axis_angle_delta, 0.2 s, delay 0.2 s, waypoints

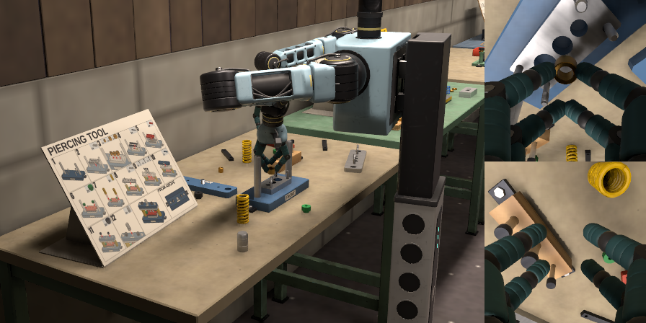R 423 -239 120, 0 0 -100, 75 -67 0, 30, tips 19 -23 131, 19 23 131, -19 23 131, -19 -23 131. L 312 36 93, 11 -18 -98, 86 51 0, 14, tips 19 15 130, 19 -15 131, -19 -5 127, -19 6 127. Base. Camera -301 1716 665, 37 -88 -30, -92 -38 -1

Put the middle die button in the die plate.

right position: 0.0 0.1 0.0; rotation: -0.17 -0.05 -0.98 0.5; gripper: 3.0; thumb: 0.0 0.0 0.0; index: 0.0 0.0 0.0; middle: 0.0 0.0 0.0; ring: 0.0 0.0 0.0
left position: -0.1 0.2 -0.4; rotation: 0.72 0.69 0.07 0.3; gripper: 0.0; thumb: 0.0 -1.4 -0.6; index: 0.0 2.3 -1.1; middle: 0.0 1.2 -0.7; ring: 0.0 -1.2 -0.7
base: 0.0 0.0 0.0
